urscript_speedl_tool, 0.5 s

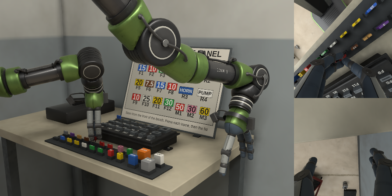R 239 371 844, 0 100 0, 66 0 75, 126, tips 0 -75 146, 12 74 147, -12 74 147. L -166 336 984, 1 99 -12, -6 12 99, 0, tips 0 6 145, 12 -8 147, -12 -3 145. Base. Camera 376, 0 22 98, 100 1 0

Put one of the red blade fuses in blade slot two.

speedl(in_tool([0.000, 0.000, 0.000, 0.00, 0.00, 0.00]), a=5) # right
rq_move(0) # right
set_thumb([0.000, 0.000, 0.000]) # right
set_index([0.000, 0.000, 0.000]) # right
set_middle([0.000, 0.000, 0.000]) # right
speedl(in_tool([-0.093, 0.105, -0.088, 0.07, 0.05, -0.09]), a=5) # left
rq_move(255) # left
set_thumb([0.000, -0.004, -0.002]) # left
set_index([0.000, 0.005, -0.003]) # left
set_middle([0.000, 0.004, 0.000]) # left
set_base([0.000, 0.000, 0.000])
